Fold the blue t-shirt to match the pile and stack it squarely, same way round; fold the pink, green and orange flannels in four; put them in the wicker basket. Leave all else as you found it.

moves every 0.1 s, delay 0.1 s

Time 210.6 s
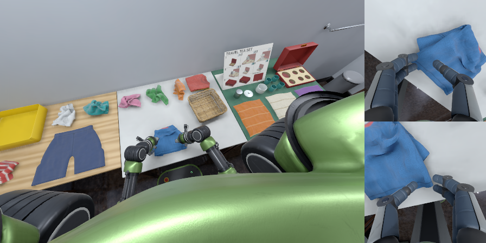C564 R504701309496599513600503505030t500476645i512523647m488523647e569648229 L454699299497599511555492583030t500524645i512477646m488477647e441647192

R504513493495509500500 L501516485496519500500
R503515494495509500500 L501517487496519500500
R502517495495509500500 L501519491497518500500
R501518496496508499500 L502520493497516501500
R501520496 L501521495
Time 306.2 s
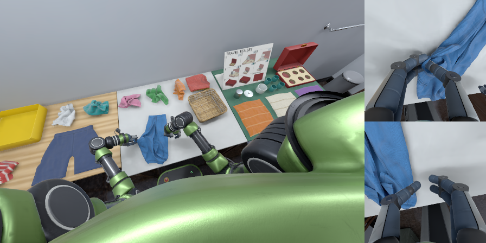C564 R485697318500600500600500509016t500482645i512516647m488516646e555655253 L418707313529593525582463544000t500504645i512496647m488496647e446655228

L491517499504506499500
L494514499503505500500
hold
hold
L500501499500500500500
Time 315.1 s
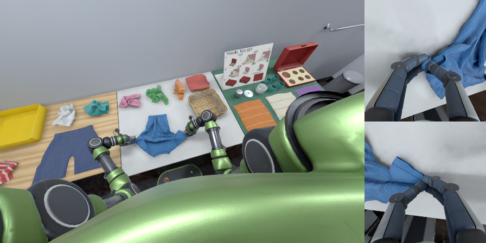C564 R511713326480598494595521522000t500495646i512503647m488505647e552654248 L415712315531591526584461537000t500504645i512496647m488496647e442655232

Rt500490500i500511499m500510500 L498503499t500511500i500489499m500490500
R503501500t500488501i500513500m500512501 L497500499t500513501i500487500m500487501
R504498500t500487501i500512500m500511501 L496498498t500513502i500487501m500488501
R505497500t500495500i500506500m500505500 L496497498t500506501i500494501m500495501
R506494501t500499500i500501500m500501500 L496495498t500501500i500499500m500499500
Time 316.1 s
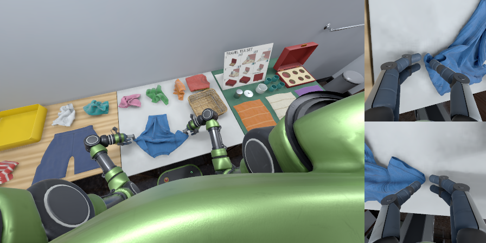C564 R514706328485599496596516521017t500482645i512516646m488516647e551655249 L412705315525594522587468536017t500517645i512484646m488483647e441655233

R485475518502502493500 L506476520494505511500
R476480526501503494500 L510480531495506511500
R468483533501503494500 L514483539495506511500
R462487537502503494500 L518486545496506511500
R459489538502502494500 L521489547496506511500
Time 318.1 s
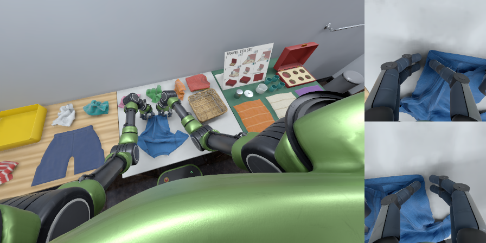C564 R470715367512599501598488513016t500483645i512516646m488516647e526644296 L434714362488599498598512513015t500516645i512484646m488483647e436643276

hold
L500501499t500502501
hold
R499500501 L498501499
R497500503 L496501501500499500500t500503501
R494500506500498500500 L492501503500498500500
R490500509501497500500t500499501 L488501505500497500500
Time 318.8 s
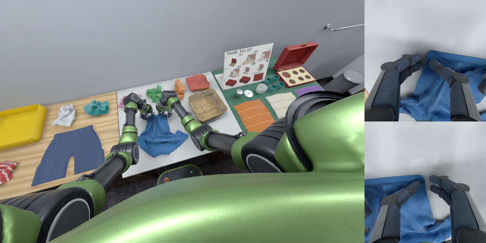C564 R469715367512599501598488513015t500484645i512516646m488516647e525644297 L433714363488599499598512513016t500516645i512484646m488483647e436642277

R487500512501496500500 L485501507500497500500t500502501
R485500514500496500500 L483501508500496500500
R484500515500496500500t500498501 L482501508500496500500
R484500515500496500500t500497501 L481501508500496501500t500502501
R484500515500496500500 L481501509500496501500
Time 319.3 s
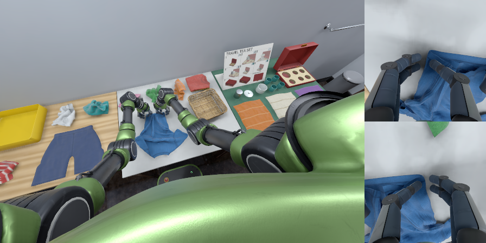C564 R463715373512599502598488518015t500484645i512516646m488516647e520637305 L427714366489599498598511518017t500517645i512484646m488483647e433639281

R484500515500496500500 L481501509500495501500t500502501
R484500514500496500500t500497501 L482501509500495501500
R485500514501496500500 L482501508500496500500t500501501
R487500512501497500500t500496501 L484502506500496500500
R490500510501497500500 L487502504
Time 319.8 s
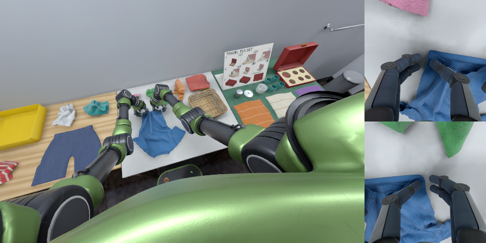C564 R457715379512599503596488524015t500484645i512516646m488516647e512626315 L420714370489599498596512524017t500518646i512484646m488483647e429635286

R494497506500498500500 L491498503499498501500
R498490503 L494491501
R501482500 L496483499t500500501
R504473499t500499500 L497474497
R507471496500500501500t500502499 L497471493501500500500t500499499
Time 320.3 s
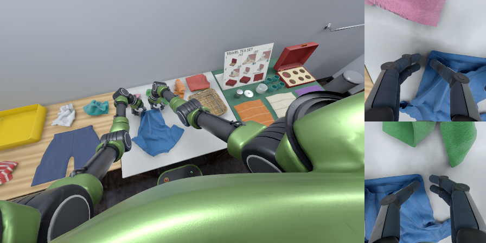C564 R455712381512599503596488526019t500480646i512516646m488516647e512625315 L417711371488599496596512526018t500518647i512484646m488483647e429635286

R511473494500500502500 L496473490502500499500t500499499
R515477491499500503500 L495477488503500498500
R519481489499500503500t500501500 L494481485504500497500
R524483486499500503500 L494483481504500497500
R528485482499500504500 L493485476504500497500
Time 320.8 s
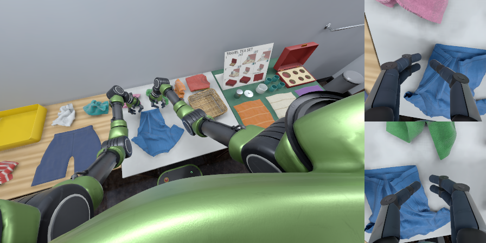C564 R460702379508600502596491526017t500482645i512516646m488516647e519635308 L415701367491600500596509526017t500517646i512484646m488483647e428640278

R533486478499500504500 L493486472503500497500
R537488474499500504500 L492488468503500497500
R540490472499500503500 L492490466503500497500
R541493471498500503500 L491493465503500497500
R539495473 L492495468503500497500
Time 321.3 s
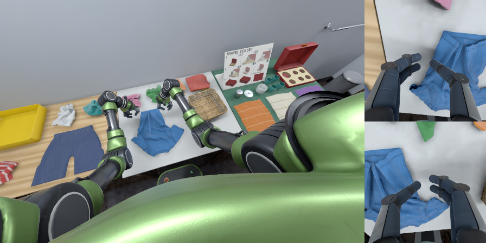C564 R474696369503600502596497526016t500483645i512516646m488516647e531646295 L411696355495600506596503526017t500517646i512484646m488483647e429647266

R534497476499500502500 L493497472
R524499483 L496499480502500499500
R514500490 L498500488
hold
hold
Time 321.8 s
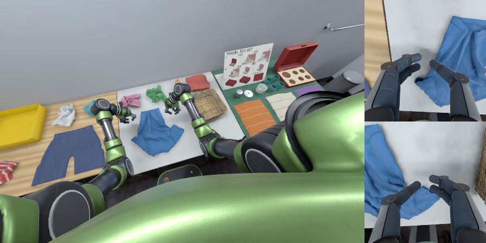C564 R485696362500600501596500526016t500483645i512516646m488516647e537650288 L409696346498600509596500526017t500517646i512484646m488483647e430650259

hold
R502499495500498500500t500495500i500505500m500504500 L503499494499498500500t500504500i500496500m500496500
R505499490501495501500m500505500 L508499488499496499500t500507500i500493500m500494500
R509501484502492501500m500504500 L513500481499494499500
R512502480502489501500 L517501476499492499500
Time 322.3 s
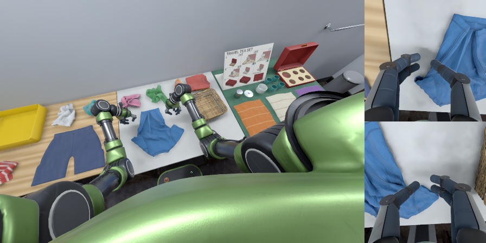C564 R486696360500600501596500530024t500479645i512520646m488520647e538651285 L410696344498600508596500529025t500522646i512479646m488479647e432651256

R513505477502487501500 L519503472498490499500
R513506475503485501500 L519504471498489499500m500499500
R513508475503485501500 L519506471497488499500
R514510474503485501500 L518508471497488498500
R514513474502484500500 L517511471497488498500
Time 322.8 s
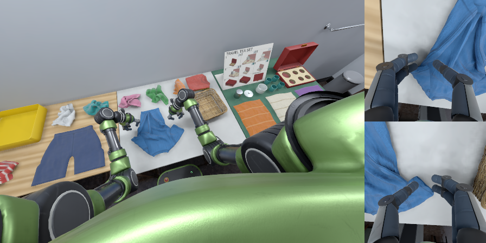C564 R491698351498600505588500548026t500478645i512521646m488521647e542653277 L417697333498600505590500543030t500524646i512477646m488477647e438654243

R514516474501484500500 L516514471498489499500
R513522474501483500500 L515519472498489499500
R511526477500484500500 L513523475498489499500
R508528483500487500500 L510526482498491499500
R504528490500491500500 L506527489498494500500
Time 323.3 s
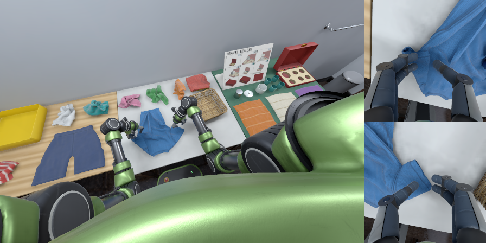C564 R496707341496600506575499567026t500478645i512521646m488521647e545655270 L423705322500600501582499557030t500524646i512477646m488477647e443655231

R502525496 L502524495499497500500
R501520499 L500520498
R500512499 L500512499
R500505499
hold
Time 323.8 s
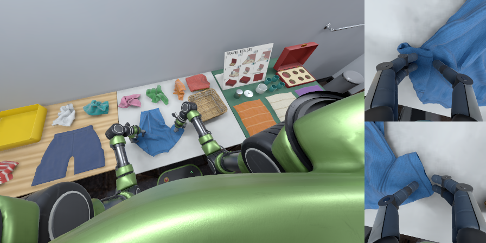C564 R496715339496600506570499571026t500478645i512521646m488521647e546655269 L424713320500600500580500560030t500524646i512477646m488477647e444655230

R501501499
hold
hold
R500501499t500504500i500496500m500495500 Lt500494500i500504500m500505500
R499501498 L499500499
R498501497i500496500m500495500 L498499498t500494500i500504500m500505500
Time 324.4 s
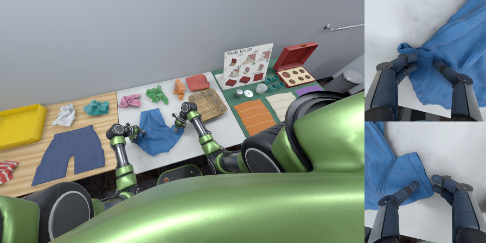C564 R496715339496600506570499571022t500480645i512519646m488519647e546655269 L424714320500600500580500560025t500521646i512479646m488479647e444655230

R498500497t500504500i500495500m500495500 Lt500494500i500505500m500505500
R498500497m500495500 L498499498t500494500m500505500
R498500497t500503501i500495500m500495500 L498500498t500494500i500505500m500505500
R498501497t500503501i500495500m500495500 L498500498t500494500i500505500m500505500
R498501497t500504501i500495500m500495500 L498500498t500494500i500505500m500505500
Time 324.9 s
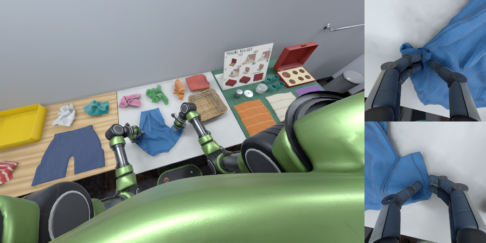C564 R495715338496600506570499571010t500486645i512513647m488512647e546655269 L423714320500600500580500560009t500512646i512485646m488486647e444655230

R499501497t500504500i500495500m500495500 L499499498t500494500i500505500m500505500
Rt500505500i500495500m500494500 Lt500494500i500505500m500505500
Rt500505500i500495500m500494500 Lt500494500i500505500m500505500
Ri500495500m500494499 Li500505500m500506500
Rt500505500i500495500m500493499 Li500506500m500507499
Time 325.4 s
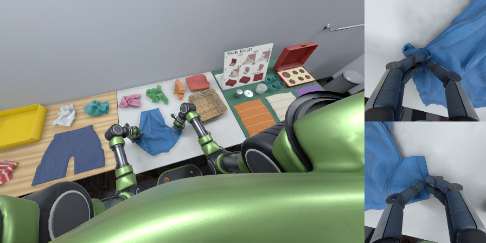C564 R495715338496600506570499571000t500492646i512506647m488507648e546655269 L423714319500600500580500560000t500506647i512491647m488491648e444655230

Rt500506500i500495500 Lt500497498i500507499m500508498
R501501499t500511495i500492496m500490495 L500498499i500508499m500504498
R501501499t500522488i500482491m500480490 L500496499t500489495i500507497m500508496
R502499499t500530481i500475486m500473485 L499493498t500478489i500514492m500516492
R502498498i500476486 L498491498t500470482i500521488m500523488
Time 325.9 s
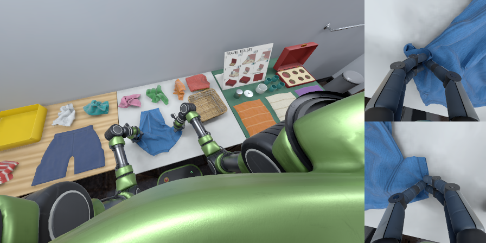C564 R495715338496600506570499571000t500494646i512504647m488506648e546655269 L423713319500600500580500560000t500506647i512494648m488493648e444655230

R502496498t500528482 L498489497t500468479i500523486m500526486
R502495498 L498488497i500523487
R502495499 L498488497
R502495499 L498488497
R502496499 L498490497
